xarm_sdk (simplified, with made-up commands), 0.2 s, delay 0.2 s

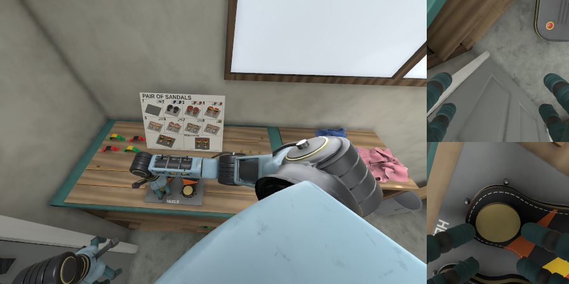R 458 -72 890, -3 -10 -99, 96 -29 0, 39, tips 19 -27 111, 19 28 112, -19 25 111, -19 -26 111. L 338 196 966, 17 1 -98, -98 0 -17, 92, tips 18 54 131, 19 -54 131, -19 -55 131, -19 54 131. Base. Head -42 52. Camera 109 -50 1566, 46 -42 -79, -67 -74 0
right.set_servo_cartesian([457.9, -71.7, 890.0, 179.9, 5.8, 73.3])
right.set_gripper_position(294)
right.move_thumb(18.7, -26.8, 111.2)
right.move_index(18.6, 27.9, 112.2)
right.move_middle(-18.6, 25.4, 110.5)
right.move_ring(-18.6, -25.7, 110.5)
left.set_servo_cartesian([338.1, 195.8, 966.2, -169.9, 0.5, -90.0])
left.set_gripper_position(701)
left.move_thumb(18.5, 54.1, 130.8)
left.move_index(18.6, -54.3, 130.7)
left.move_middle(-18.6, -54.7, 130.8)
left.move_ring(-18.6, 54.2, 130.8)
base.move(0.0, 0.0, 0.0)
head.move(-42.4, 51.7)

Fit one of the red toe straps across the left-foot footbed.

right.set_servo_cartesian([438.8, -111.5, 950.3, 178.1, 4.9, 75.8])
right.set_gripper_position(286)
right.move_thumb(18.7, -26.3, 111.0)
right.move_index(18.6, 27.7, 111.7)
right.move_middle(-18.6, 26.7, 111.1)
right.move_ring(-18.6, -26.4, 110.8)
left.set_servo_cartesian([336.9, 170.7, 962.0, -169.9, 0.1, -90.2])
left.set_gripper_position(700)
left.move_thumb(18.5, 53.7, 131.0)
left.move_index(18.6, -54.6, 130.7)
left.move_middle(-18.6, -54.3, 130.9)
left.move_ring(-18.6, 54.5, 130.9)
